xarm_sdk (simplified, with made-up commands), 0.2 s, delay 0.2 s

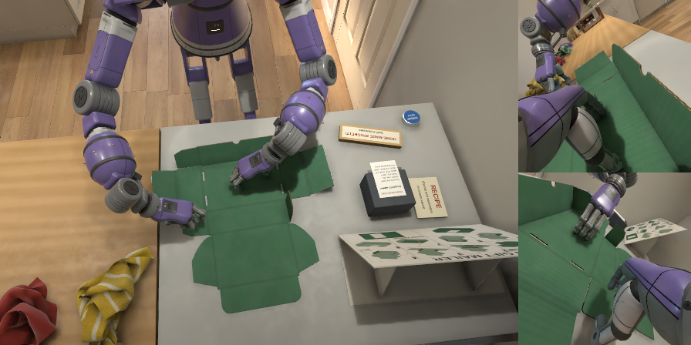R 573 -184 20, 16 9 -98, 16 98 12, 30, tips 16 15 107, 16 78 108, 6 44 74, -10 40 66. L 464 23 16, 1 -1 -100, -7 100 -1, 75, tips 16 0 124, 21 -91 125, 5 -90 124, -12 -92 122. Base. Camera 963 -50 1030, -45 9 -89, 21 98 -1
right.set_servo_cartesian([573.2, -184.1, 20.0, 173.2, 8.0, 169.8])
right.set_gripper_position(269)
right.move_thumb(15.8, 15.5, 107.3)
right.move_index(15.9, 78.1, 107.6)
right.move_middle(6.1, 43.5, 74.0)
right.move_ring(-10.0, 40.2, 66.2)
left.set_servo_cartesian([463.7, 22.6, 16.2, -179.5, 0.5, -176.0])
left.set_gripper_position(667)
left.move_thumb(15.7, 0.1, 123.8)
left.move_index(20.9, -90.7, 125.2)
left.move_middle(4.6, -89.7, 124.4)
left.move_ring(-12.3, -92.3, 121.8)
base.move(0.0, 0.0, 0.0)

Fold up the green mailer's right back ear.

right.set_servo_cartesian([573.5, -181.1, -1.6, 173.2, 7.8, 169.8])
right.move_thumb(15.9, 15.4, 107.4)
right.move_index(15.7, 78.1, 107.6)
right.move_middle(6.9, 43.5, 74.5)
left.set_servo_cartesian([462.3, 25.0, -1.7, -180.1, 0.0, -175.9])
left.set_gripper_position(646)
left.move_thumb(14.8, -3.6, 124.9)
left.move_index(21.0, -91.2, 125.4)
left.move_middle(3.8, -90.6, 125.8)
left.move_ring(-12.2, -91.8, 122.1)
